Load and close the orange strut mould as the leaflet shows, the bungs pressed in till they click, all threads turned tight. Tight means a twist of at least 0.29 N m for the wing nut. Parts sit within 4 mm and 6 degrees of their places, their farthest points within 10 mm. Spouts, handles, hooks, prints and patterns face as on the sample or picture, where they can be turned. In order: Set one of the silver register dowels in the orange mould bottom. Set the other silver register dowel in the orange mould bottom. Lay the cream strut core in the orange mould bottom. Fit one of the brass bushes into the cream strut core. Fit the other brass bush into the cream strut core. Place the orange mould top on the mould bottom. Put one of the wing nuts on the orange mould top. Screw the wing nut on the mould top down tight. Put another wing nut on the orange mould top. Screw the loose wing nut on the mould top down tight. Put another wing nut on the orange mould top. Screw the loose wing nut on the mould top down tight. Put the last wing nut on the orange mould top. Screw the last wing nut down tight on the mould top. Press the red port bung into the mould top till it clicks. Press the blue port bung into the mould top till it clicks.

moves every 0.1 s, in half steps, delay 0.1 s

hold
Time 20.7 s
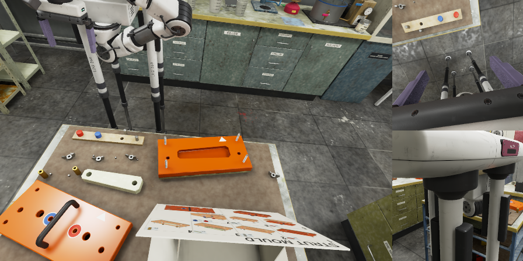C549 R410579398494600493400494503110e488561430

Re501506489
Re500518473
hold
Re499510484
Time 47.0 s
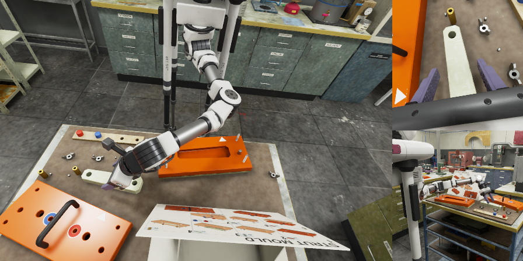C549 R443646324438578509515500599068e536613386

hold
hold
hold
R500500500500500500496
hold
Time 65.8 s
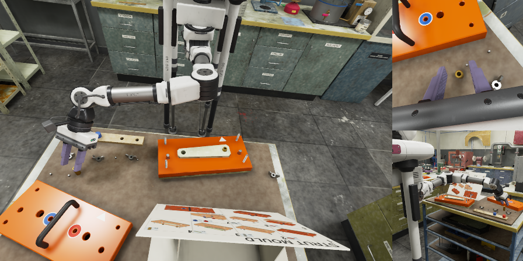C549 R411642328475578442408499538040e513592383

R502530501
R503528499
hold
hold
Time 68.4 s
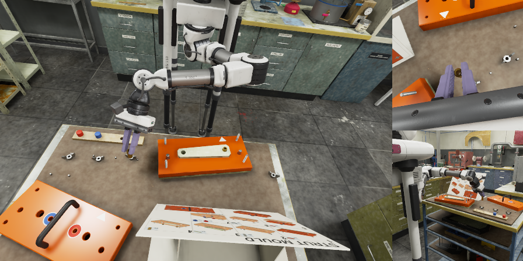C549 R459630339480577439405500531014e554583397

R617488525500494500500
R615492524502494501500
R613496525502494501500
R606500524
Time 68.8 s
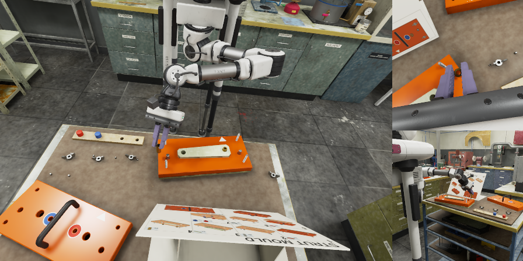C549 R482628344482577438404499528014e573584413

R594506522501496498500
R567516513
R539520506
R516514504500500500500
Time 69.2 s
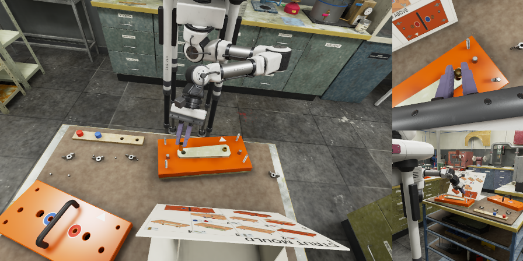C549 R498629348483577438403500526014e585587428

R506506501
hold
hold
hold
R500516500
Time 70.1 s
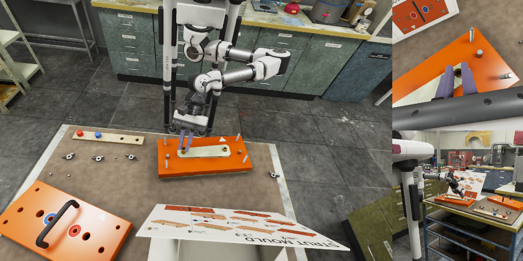C549 R500637348483577438403500525014e587591430

hold
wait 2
R499504502503500499516
hold
hold
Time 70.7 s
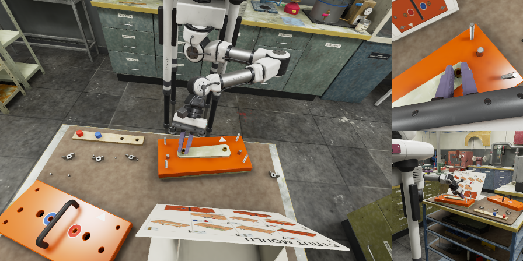C549 R500639348484576437403500526014e587592429

hold
hold
hold
R501490498
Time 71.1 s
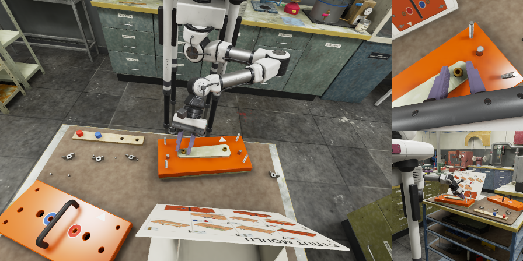C549 R500640348484577438403500526030e587592429

R501476498
R489464490
R470460479
R446464460500502500520
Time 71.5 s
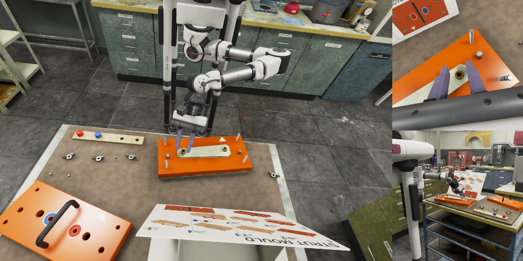C549 R498635347484577438403500526030e587590429

R427470444
R415474433497502501500
R409480428497502501500
R407484427497504501500
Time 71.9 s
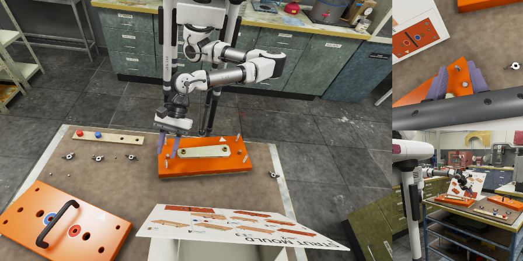C549 R484629335483577438404500527042e576586415

R405488426500504500500
R407490427500504500500
R407490427497504501500
R407492427497504501500
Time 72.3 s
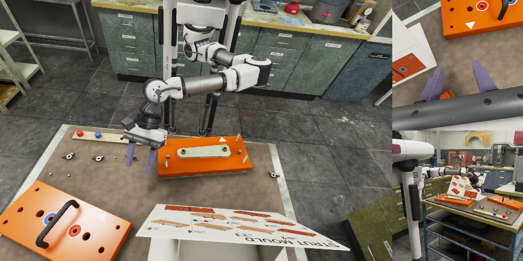C549 R465627321481577439404500529050e558586399

R405494426497504501500
R405494426497504501500
R407496427497504501500
R407498427498504499500
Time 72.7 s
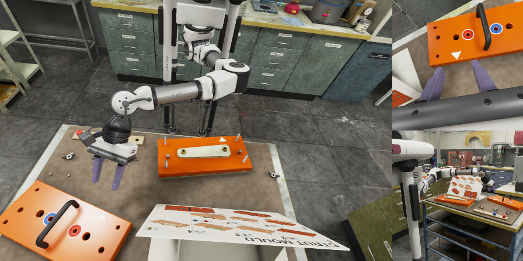C549 R446625306479576439405499532050e538587389

R407500427498504499500
R410504429499504502500
R420510436
R438516449
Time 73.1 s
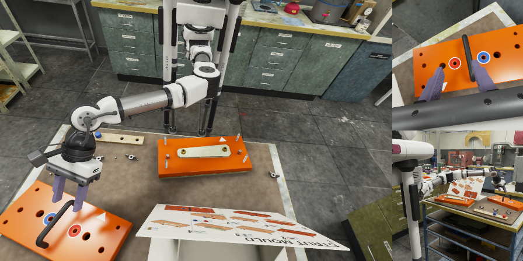C549 R428626292477577440406499534050e514590383

R457520465
R479520479
hold
hold
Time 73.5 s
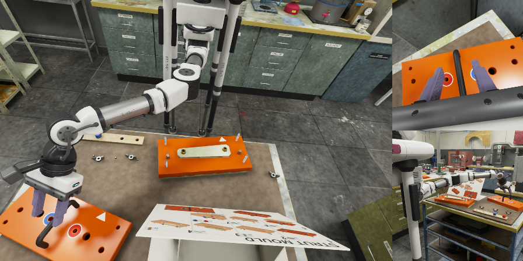C549 R420630285477576440406499534050e498593383

R502500501498500499500
R500500500
hold
R500502500
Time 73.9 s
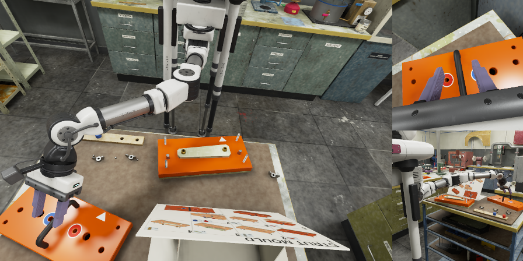C549 R420630285477576439406500534050e498594383

R500516500
R501532498
R501544498
R501542498500502500500
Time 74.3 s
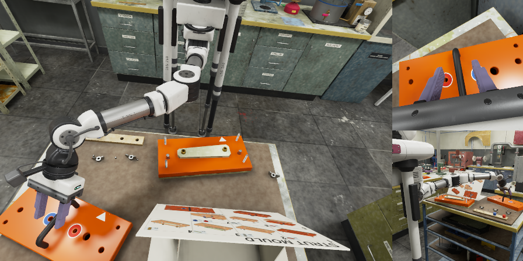C549 R420634285477576439406500534050e498595383

R500526500
hold
hold
R500500500
hold
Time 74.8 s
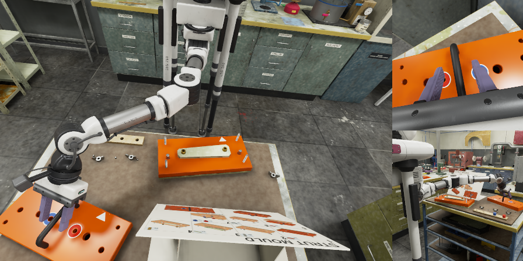C549 R420638285477576439406500535050e499598383

R500500500500500500460
R500500500500500500460
R500500500500500500460
R500500500500500500460
R500500500500500500470
hold
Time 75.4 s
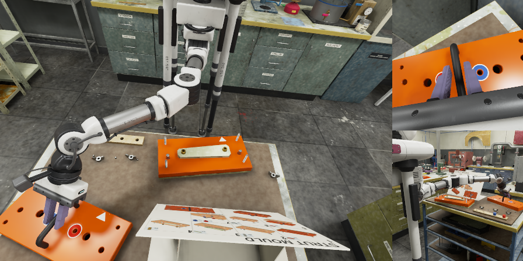C549 R420638285477576439406500535016e499598383

hold
hold
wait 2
R500492500
R500474500
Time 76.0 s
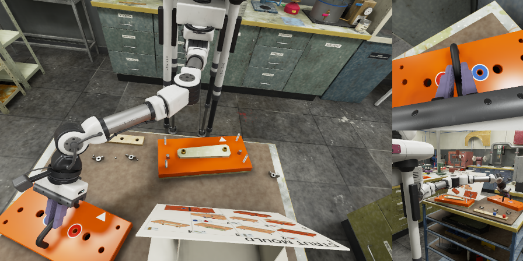C549 R420638285477576439406500535013e499598383

R504448506500498500500
R508414515499498502500
R517392538496494503500
R533388563496492503500
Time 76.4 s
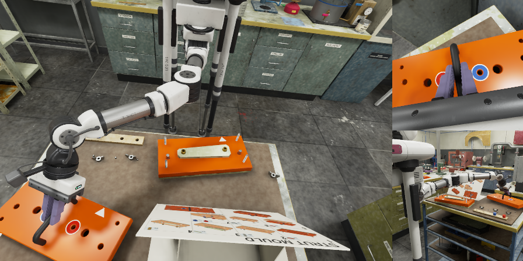C549 R421630286478577440406499534013e499594383

R543410584497490501500
R551432595497490501500
R553456600497490501500
R556468604497488501500
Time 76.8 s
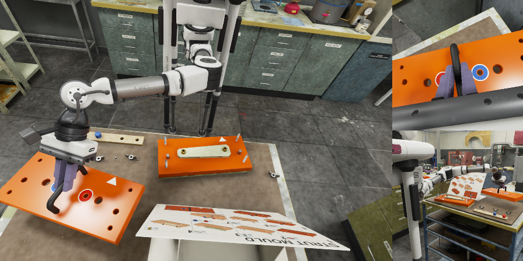C549 R430616303483576438404500526013e514583385

R557474605497488501500
R564480605499486502500
R569482599499486502500e578486528
R579484593498486499500e577504525
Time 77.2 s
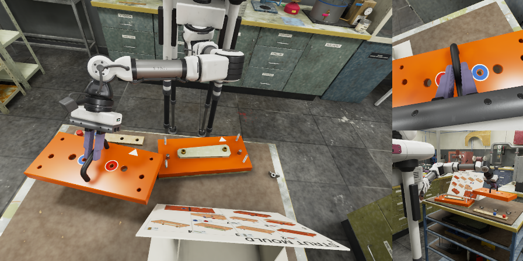C549 R441613323488576437401499517013e531576390

R586484583498486499500
R595482574497486501500
R602482564497486501500
R609480554497484501500
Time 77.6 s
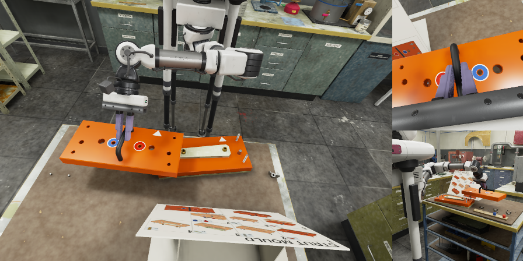C549 R459611339495576436400499507013e547576396

R615482544497484501500
R618482532497484501500
R620484524498486499500
R622484516498486499500
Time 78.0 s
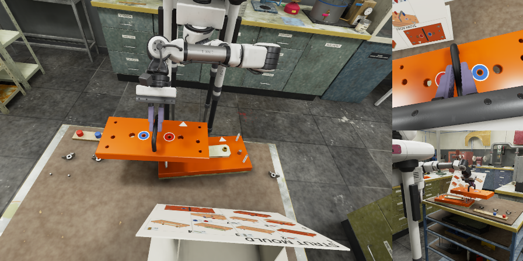C549 R481610346501576435400499497013e564576407

R621486513497486501500
R622490511497486501500
R615494512497490501500
R606502512498492499500
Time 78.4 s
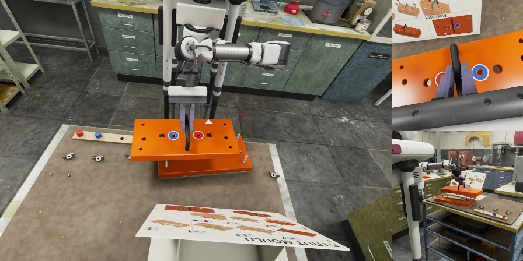C549 R505610349507576436401500489013e579579422

R581508509497494501500
R552514508
R524510505
hold
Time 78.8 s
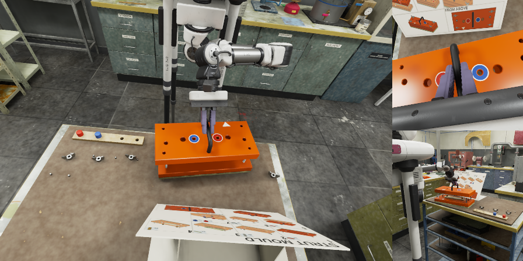C549 R519614350509576435401499486013e588586435

hold
hold
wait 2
R499488506
hold
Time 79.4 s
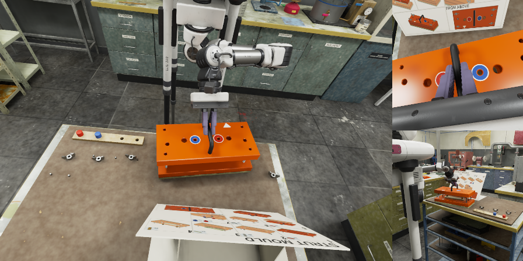C549 R520614350509576435401499486013e589587435

hold
hold
R501492503496500498500
R501498503
R501510503
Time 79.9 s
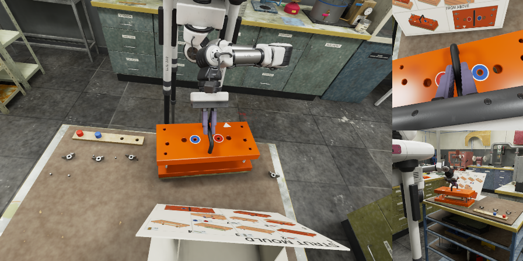C549 R520614350509575435401500486013e589587436

R498518504498500499500
R498512504
hold
R500490504
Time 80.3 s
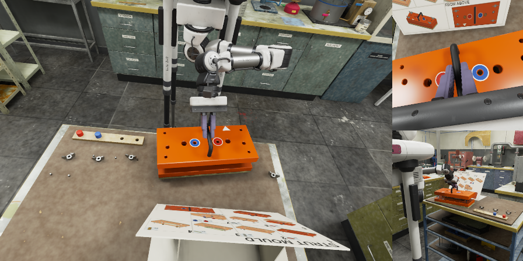C549 R520619350510575434401500486013e589589436

hold
hold
R500504504
R500518504
R500526504
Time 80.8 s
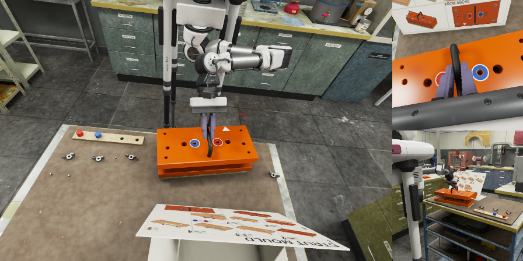C549 R520620350510575434401500486013e590589436

R500522504
R500518504
R498514504
R498506504
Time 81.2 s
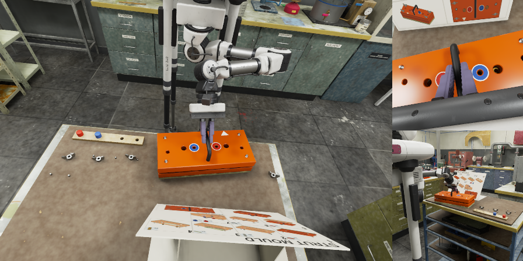C549 R520626350510575434401500486013e590592436

hold
hold
R499506502500500500527
hold
hold
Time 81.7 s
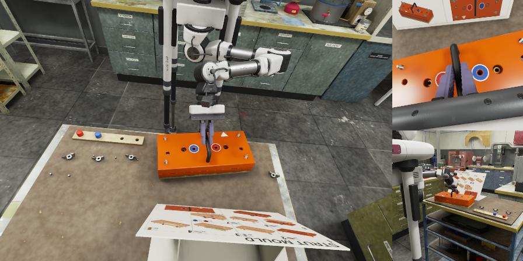C549 R520627350509575434401500486013e590593435

hold
hold
hold
hold
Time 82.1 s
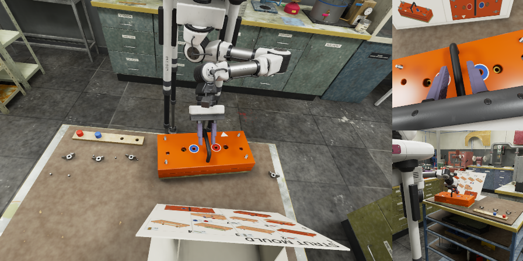C549 R520628350509575434401500486040e590593435

hold
R500492500
R500476500
R502460501502498501500
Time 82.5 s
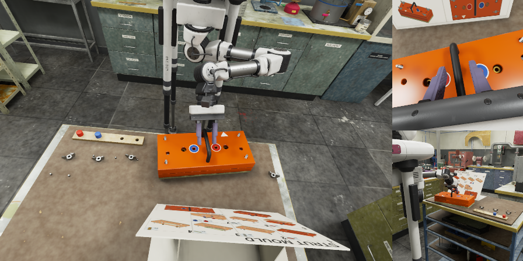C549 R520627350509575434401500486040e590593435

R504450502504494502500
R520454505508488502500
R545468509512480504500
R575492515518472504500
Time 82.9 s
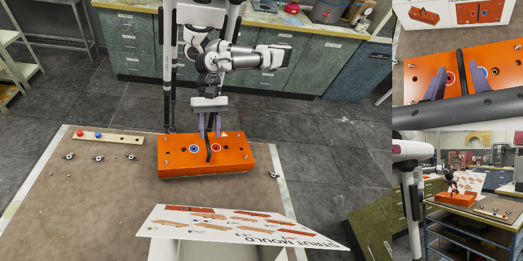C549 R522618351512577438402500481040e589588435

R597512521523464507500
R610530521528458512500
R615538517527456513500
R613542507527456513500
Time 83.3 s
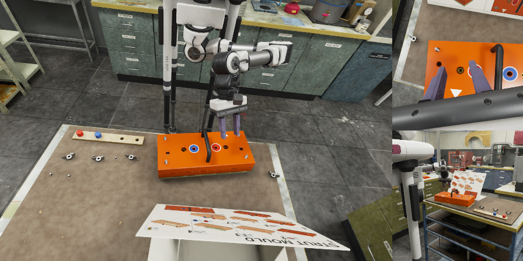C549 R542621354520587455410499456040e592587442

R609542496526456515500
R604544480524456519500
R600544465522456520500
R593542452519458521500
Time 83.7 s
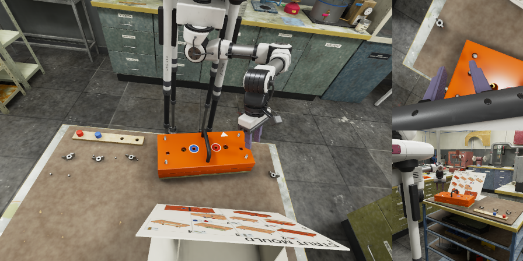C549 R563630353519596478427499431040e593591444

R587540443518458522500
R576544442516458521500
R567548446514462521500
R549548460509468518500
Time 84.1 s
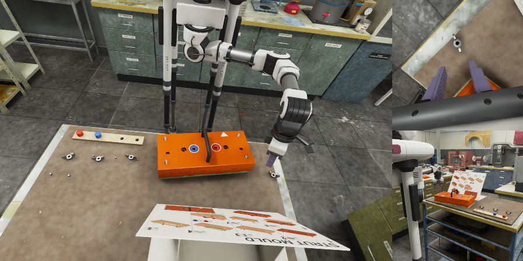C549 R580639342508600495451499413040e590595434

R528542476504478513500
R511528487502486505500
R503512495
hold
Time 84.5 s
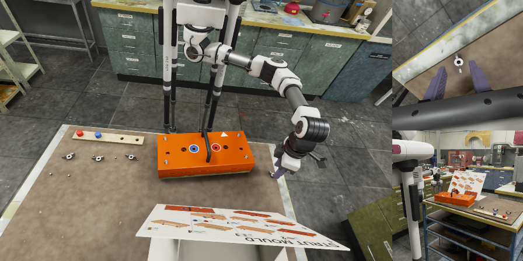C549 R585646337500600500464500407040e587600427

hold
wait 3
R499502497
hold
hold
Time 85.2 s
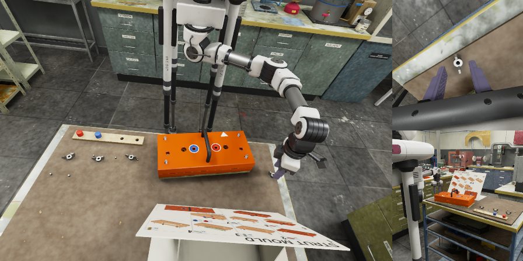C549 R585647337500600499464499407040e587600427

hold
R500514500499500502500
R500528500
R502538501
R500534500
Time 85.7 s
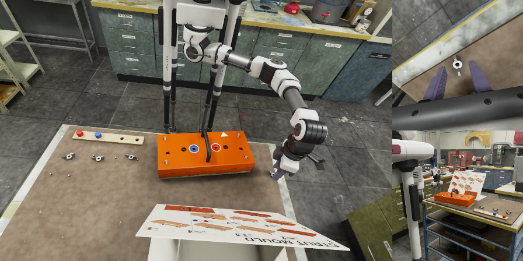C549 R585649337499600499464499407040e587602427

R500522500
hold
R500500500
R500500500
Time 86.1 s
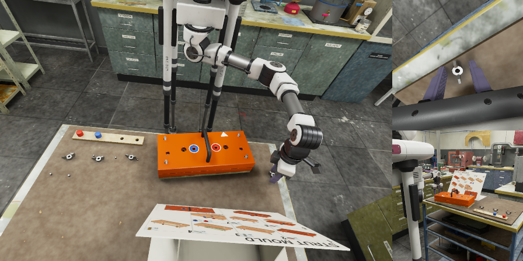C549 R585654337499600499464499407040e587604427

hold
R500500500502500501460
hold
hold
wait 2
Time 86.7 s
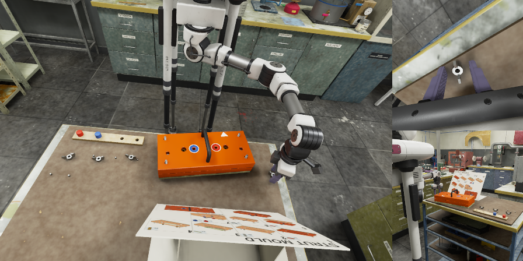C549 R585654337499600500464499407036e587604427

hold
hold
hold
R500492500
R500478500
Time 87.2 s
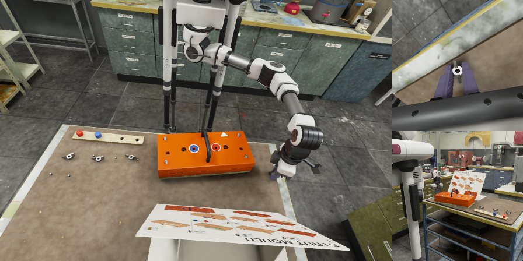C549 R585654337499600500464499407016e587604427

R490456502500504500500
R474440507500510500500e500478504
R454430513500518500500
R433428518500526500500
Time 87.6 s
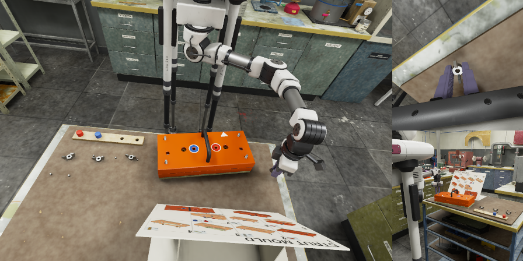C549 R583647337499600500461499408016e587600427

R420430522500530500500e497446505
R414436524500530500500e496442509
R419450524502526501500e493446505
R425468521502520501500e491452504
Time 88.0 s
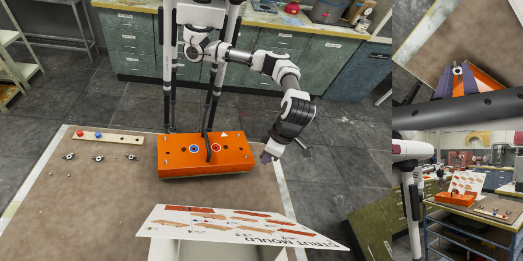C549 R568633342500600499444499417016e586591428

R444488514502514501500e494468504
R466506510
R485514504
hold
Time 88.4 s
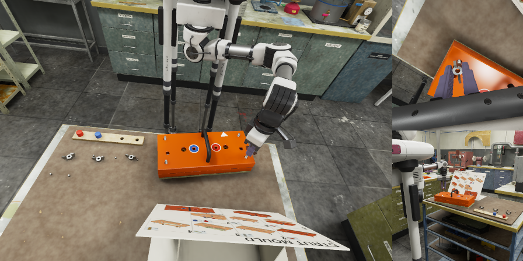C549 R557629345500600500436500423016e585585429

R498504499
hold
R500500500
hold
R501510498499500502500
R501520498
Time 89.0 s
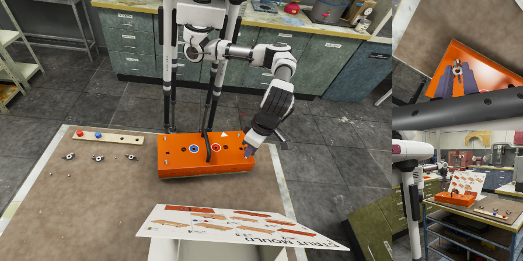C549 R556630345499600500436500423016e585586429

R501528498499500502500
R500526500
hold
hold
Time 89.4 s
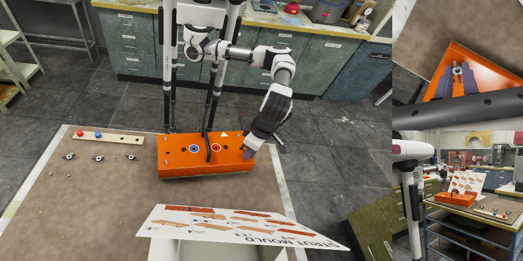C549 R556635345498600500436499423016e586588429

R500504500
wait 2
R500504500498540499500
R498504499498578499500
R498504499498600499500
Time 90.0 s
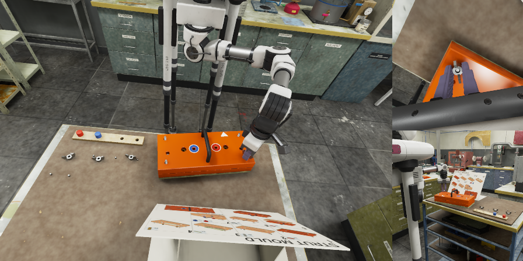C549 R556635345499600500430499429016e586588429

R500504500497602501500
R500504500497602501500
R500504500500602500500
R500504500500602500500
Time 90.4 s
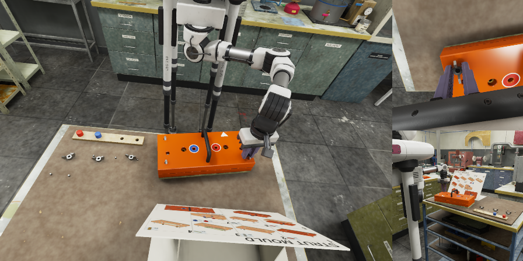C549 R556635345499600499401498489016e587591429

R500504500498602499500
R500504500498602499500
R500504500498596499534
R500504500500564500500
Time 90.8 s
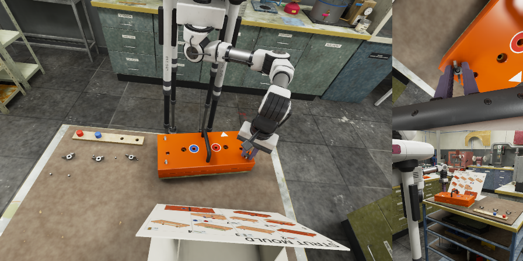C549 R556635345499600499416499555016e587593428

R500504500500528500500
hold
hold
hold
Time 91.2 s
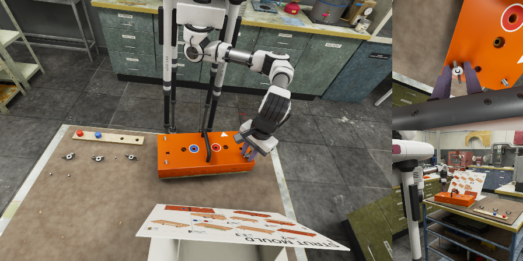C549 R556636345499600500435499576030e587593428

hold
hold
R504498500500498500500
R524488501500488500500
R546478503500474500500
